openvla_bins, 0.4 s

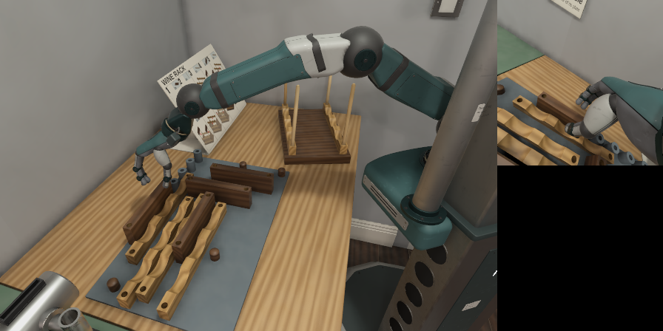R -235 39 792, -1 92 39, -95 -13 28, 44, tips 15 17 124, 21 76 125, 4 76 125. Base. Camera 1403, -3 -80 -60

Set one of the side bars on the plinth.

105 142 139 128 129 128 117 128 128 128 128 128 128 128 128 128 128 128 128
